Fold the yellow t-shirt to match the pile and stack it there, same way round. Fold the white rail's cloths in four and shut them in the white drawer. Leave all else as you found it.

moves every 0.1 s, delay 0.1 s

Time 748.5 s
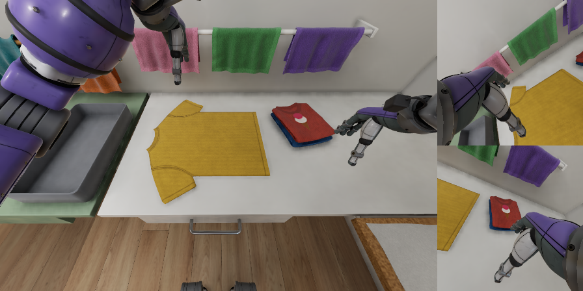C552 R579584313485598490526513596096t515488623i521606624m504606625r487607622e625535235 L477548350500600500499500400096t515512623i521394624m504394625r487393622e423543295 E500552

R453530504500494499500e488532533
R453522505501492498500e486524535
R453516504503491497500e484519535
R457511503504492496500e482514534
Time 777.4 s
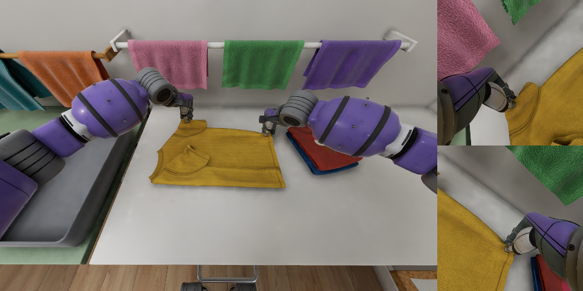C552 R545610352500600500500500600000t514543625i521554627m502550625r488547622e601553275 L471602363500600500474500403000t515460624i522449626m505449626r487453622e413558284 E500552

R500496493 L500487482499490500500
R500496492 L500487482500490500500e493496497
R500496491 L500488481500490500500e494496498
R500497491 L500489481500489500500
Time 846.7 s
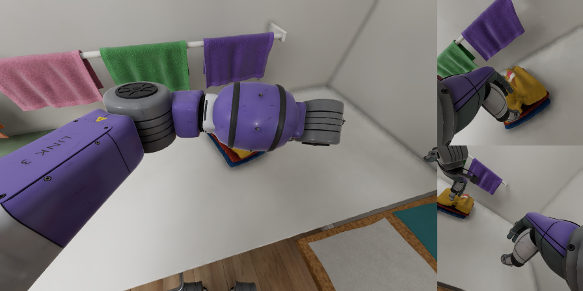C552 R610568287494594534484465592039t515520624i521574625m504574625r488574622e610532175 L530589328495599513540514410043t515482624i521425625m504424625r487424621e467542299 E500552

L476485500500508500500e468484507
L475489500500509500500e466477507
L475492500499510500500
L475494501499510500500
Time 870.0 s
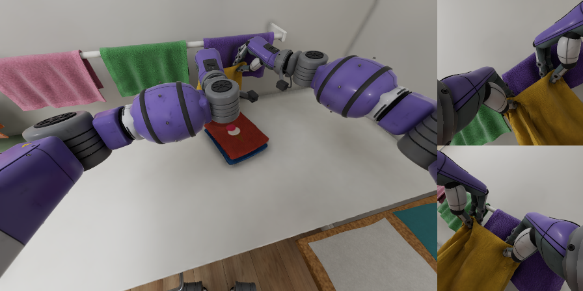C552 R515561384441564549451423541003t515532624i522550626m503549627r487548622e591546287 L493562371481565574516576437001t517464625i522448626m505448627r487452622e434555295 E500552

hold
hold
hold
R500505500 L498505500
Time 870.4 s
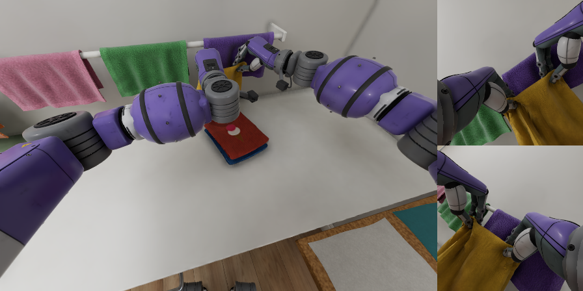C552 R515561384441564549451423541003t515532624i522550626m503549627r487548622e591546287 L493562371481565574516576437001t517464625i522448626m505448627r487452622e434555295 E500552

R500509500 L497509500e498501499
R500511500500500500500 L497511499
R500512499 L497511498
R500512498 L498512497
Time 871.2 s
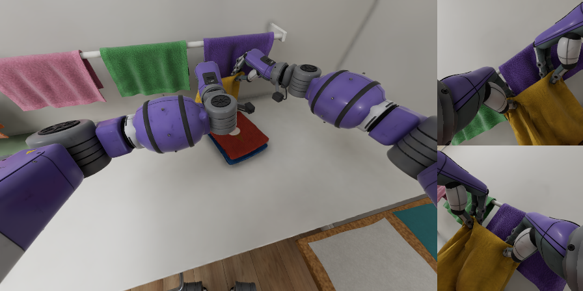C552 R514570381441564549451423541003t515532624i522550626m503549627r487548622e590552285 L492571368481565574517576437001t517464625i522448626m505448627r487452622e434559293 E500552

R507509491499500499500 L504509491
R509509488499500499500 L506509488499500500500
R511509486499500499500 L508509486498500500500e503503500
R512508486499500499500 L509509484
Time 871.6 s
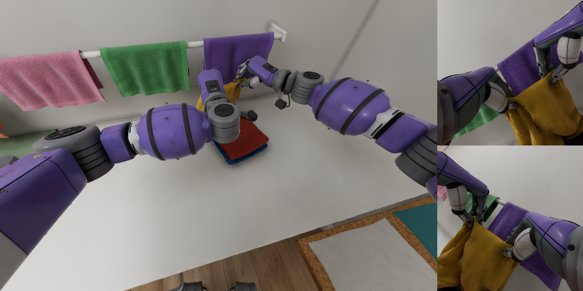C552 R517573377442566548449425542003t515532624i522550626m503549627r487548622e595553281 L495574364482566573516575436001t517464625i522448626m505448627r487452622e435561292 E500552

R512509486499500499500 L509509485499500500500
R511509486 L509510485499501500500
R511510486499500499500 L508510485498501500500
R511511486 L508511485
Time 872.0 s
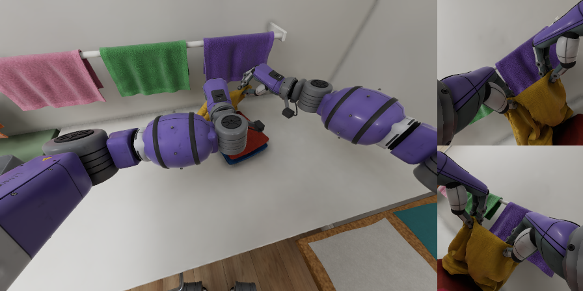C552 R521577371443567547449426543003t515532624i522550626m503549627r487548622e600554276 L499577358483568572516574434001t517464625i522448626m505448627r487452622e437564291 E500552

R511511486499500499500 L509511486499501500500
R511511486 L509512486499501500500
R511511487500500499500 L508511485499501500500e505505498
R510512486500500498500 L508512485499501500500
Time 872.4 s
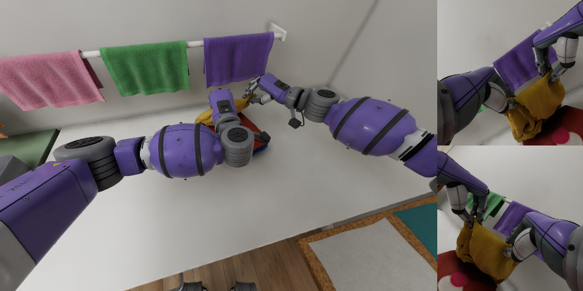C552 R525582365443568547448427544003t515532624i522550626m503549627r487548622e604556271 L503582352484569571515573433001t517464625i522448626m505448627r487452622e439567290 E500552

R510511486 L508512486499501500500
R511512487499500499500 L508512486498501499500
R511512487499500499500 L508512486
R510512487499500498500 L508513486498501500500
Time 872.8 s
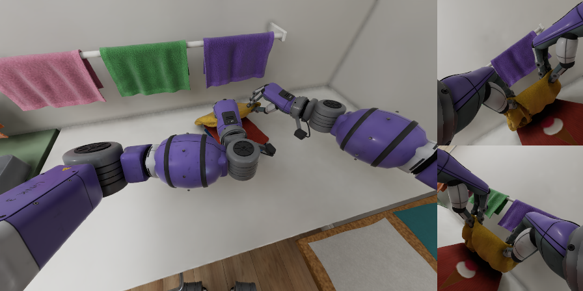C552 R529586359445570546447428544003t515532624i522550626m503549627r487548622e607557265 L507587346486570570515571431001t517464625i522448626m505448627r487452622e441570288 E500552

R510512487499500498500 L508513487498501500500
R509512489499500499500 L507512487498501500500
R509512488498500499500 L507513487498501500500e505505497
R509512489 L507512488
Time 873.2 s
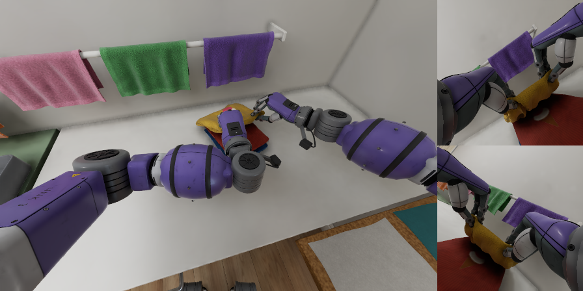C552 R533592353446572544445430546003t515532624i522550626m503549627r487548622e610558261 L511592340488572568513569429001t517464625i522448626m505448627r487452622e444573287 E500552

R509512489499500498500 L506512489498501500500
R508511490499500498500 L506512489
R507511490499500498500 L506512489498501500500
R507512491 L505512490
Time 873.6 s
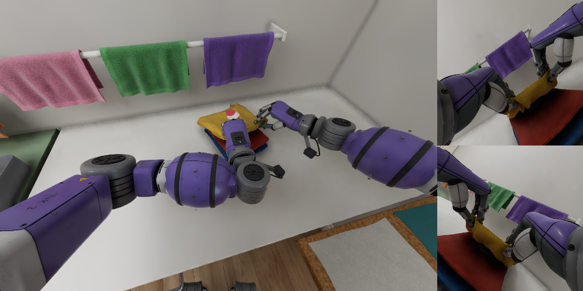C552 R535596349448573543444432547003t515532624i522550626m503549627r487548622e612559257 L513596336488574567513568428001t517464625i522448626m505448627r487452622e446576285 E500552

R507510492499500498500 L504511491498501500500
R506510492 L504510491
R505509493499500498500 L504510492498500499500
R505509493 L503510493498500500500e503510491
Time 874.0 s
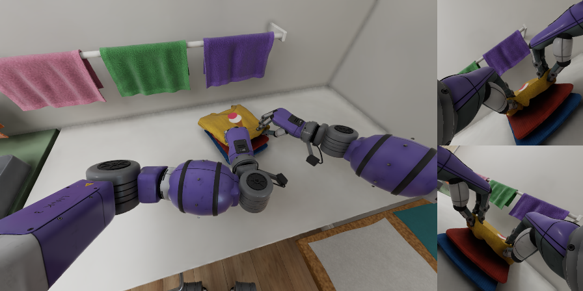C552 R537600346449575542442434548003t515532624i522550626m503549627r487548622e613559254 L515601332490575565513566426001t517464625i522448626m505448627r487452622e447578283 E500552

R505509494499500499500 L503509493498500500500e502511490
R505508495499500499500 L503508494498501500500e501508492
R505507496 L502508495e501505495
R504504498499501499500 L501505497
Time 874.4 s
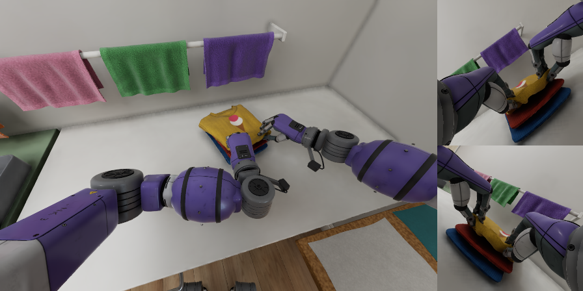C552 R538604343450576541442435548003t515532624i522550626m503549627r487548622e613560253 L516604330490577564512564424001t517464625i522448626m505448627r487452622e448582280 E500552

R502503499 L500503498
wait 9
Rt505539482 Lt504460479
R502500500t504534485i497481490m502491493r500503500 L500501499t503466484i497521490m500510494r499497501
Rt501514495i499503500m501509499r499515501 L500500499t500489495i499499499m499493498r499489501
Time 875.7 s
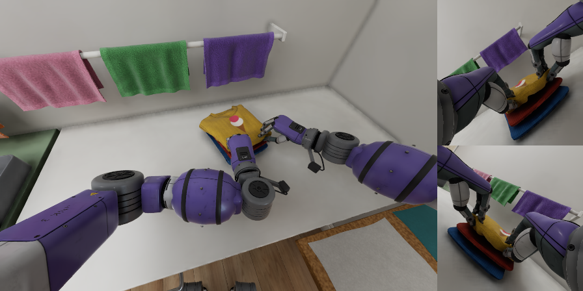C552 R539604343450576541442436549003t515532624i522550626m503549627r487548622e613560252 L517604330490577564512564424001t517464625i522448626m505448627r487452622e448582280 E500552

R502499500t500490500i500522500m500520499r500524501 L499500498t498515500i499479500m499479500r498473501
R502499500t499480501i499523500m500527500r500523500 L499499498t498523500i499475499m500475500r499472500
R502498499t499475501i499521498m500521499r501513499 Lt498527500i499476498m500481499r501481499
Rt500487500i499513499r501510499 L501498499t500513500i500488499r502492498
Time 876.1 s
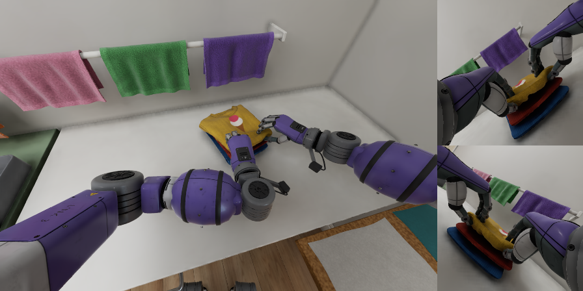C552 R539604343451577541442436550037t515521625i521571626m504573626r487572623e614559252 L516604329490577563512564424036t515478625i521427626m504426626r486425623e448582280 E500552

R501499499t500497500i500506500 Lt500508500i500497500
R500498499i500501500r500504499 L500499499t500501500m500499500e500505496
R500498499m500499500 L500498499t500499500r500499500e500507494
R501498499t500501500m500499500 L500498498t500498500e501506494
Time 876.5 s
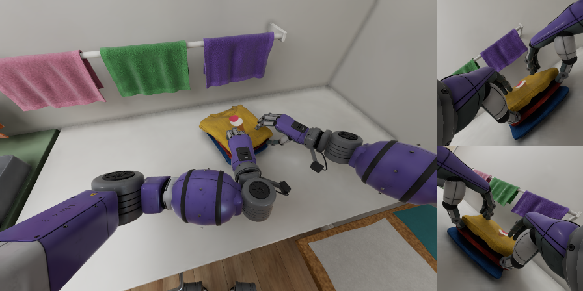C552 R540603342451577541442436549051t515514625i521579625m504580625r488580621e614558252 L516603329490577563512564424052t515487624i521420625m504420625r487421621e448583278 E500552

R503498498 L502497494e501505495
R505498496 L503496489500501500500e501507492
R506497494 L503495485e501511488
R507496493 L502493484500501500500e501512486
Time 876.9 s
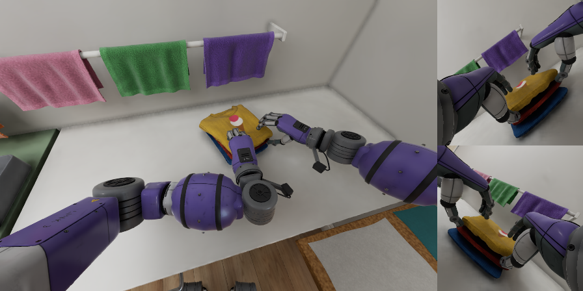C552 R541602341451577541442436550050t515514624i521579625m504579625r487580621e616557250 L517601325491577563511564424050t515486624i521421625m504420625r487420621e449586275 E500552

R507496493 L501493486500502500500e500510487
R508495493 L501492488500503500500e498508490
R509495493 L499491490499505500500e493507491
R509494493 L496490492498508500500e486506491
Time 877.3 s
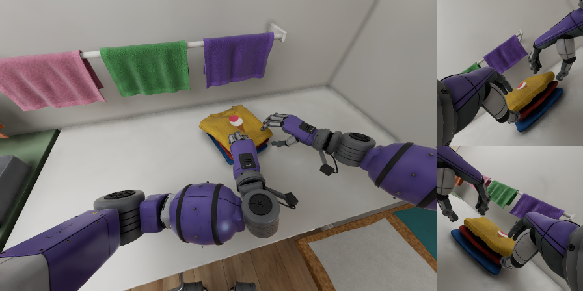C552 R545600338451577541442436550050t515514624i521579625m504579625r487580621e618555246 L518598319494577563507563423050t515486624i521421626m504420625r487420621e448590270 E500552

R510492494 L492488493497510500500e479501495
R510492493 L489487493497510500500
R510491493500501500500 L486487494497511500500
R510490493500502500500 L484488495497511500500
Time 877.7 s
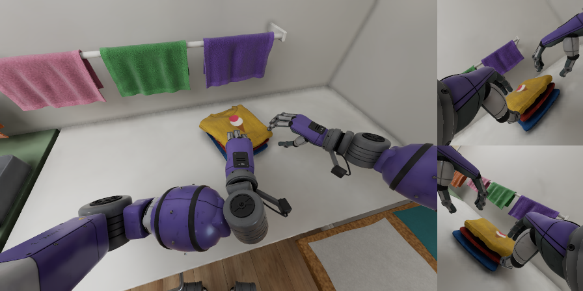C552 R549596335451577542442436550050t515514624i521579625m504579625r487580621e620551243 L514593316503580560495560420050t515486624i521421626m504420625r487420621e438589269 E500552

R511488493 L482490497497512500500
R511487493500501500500 L482493498497512500500
R511487495500502500500 L482496499497512501500
R511488497500502500500 L483497500497512501500e461480499
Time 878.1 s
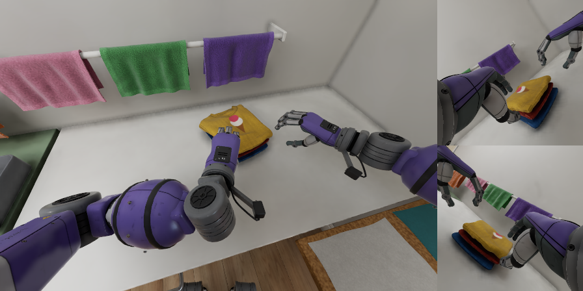C552 R554591332452577543443436552050t515514624i521579625m504579625r487580621e623546238 L506590315513583555481556420050t515486624i521421626m504420625r487420621e422584269 E500552

R511489499 L482497502498512501500e460476498
R511489500501501501500 L481497503498512501500
R512489501 L480498504498512501500
R512490501 L480498505498512501500
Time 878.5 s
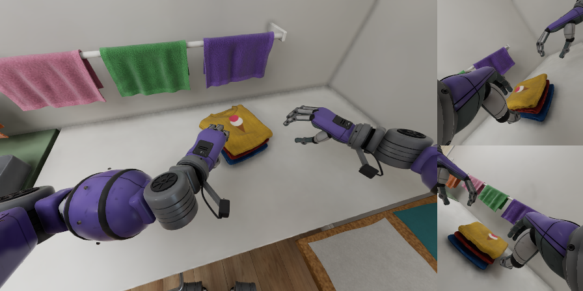C552 R559586332452576544445435552050t515514624i521579625m504579625r487580621e624542236 L499588316521585549465553423050t515486624i521421626m504420625r487420621e405573266 E500552

R512490502500501500500 L480498505498511501500
R512491502 L480498506497511501500
R512491503501501501500 L480499507497510501500
R511492503501501501500 L480499508498510500500
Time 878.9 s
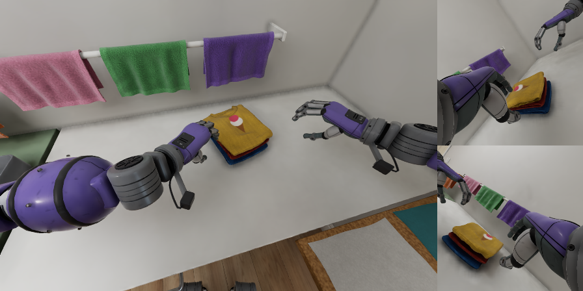C552 R564582333453576545445435552050t515514624i521579625m504579625r487580621e625538234 L491588318526586543454550427050t515486624i521421626m504420625r487420621e392561261 E500552

R510493503 L481500508498509500500
R509493503 L482499508499508501500
R509494504501501500500 L483500508499508501500
R509494504501501501500 L485500507498508501500
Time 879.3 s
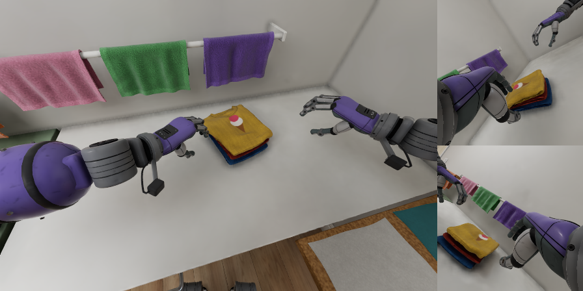C552 R568579334453575546446434552050t515514624i521579625m504579625r487580621e625537234 L484587321530587538444548433050t515486624i521421626m504420625r487420621e385551257 E500552

R508495504 L486500507498507501500
R506496503 L488500507499505500500
R503498502 L492500504500503500500
hold
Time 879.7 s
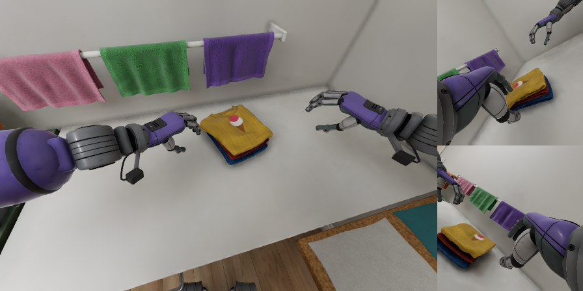C552 R571577336452574547447433552050t515514624i521579625m504579625r487580621e625537234 L478588324533588533438547437050t515486624i521421626m504420625r487420621e383546255 E500552

L500500500
hold
R500500500 L500501501
L499501506501501499500
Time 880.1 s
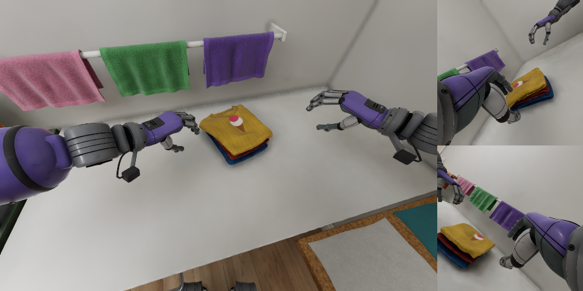C552 R571577336452574547447433552050t515514624i521579625m504579625r487580621e625537234 L478588324533588533437547438050t515486624i521421626m504420625r487420621e383545255 E500552

L498502512502503497500
L498504516503505496500
L497506519503506496500
L497507520503506495500
